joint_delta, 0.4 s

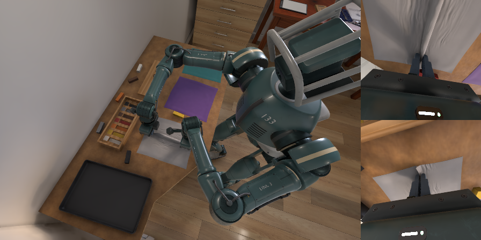R joints 87 32 -94 87 -92 84 -90, 509 -144 13, 0 0 -100, -58 -82 0, 3. L joints 90 10 -99 104 -92 81 -121, 356 -32 13, 0 0 -100, -58 -82 0, 9. Torso joints 294. Base. Camera 509 235 808, -18 -45 -88, -96 29 5

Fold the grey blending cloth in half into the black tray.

R497498499497498496497497 L498503498502497497502496 B500500500
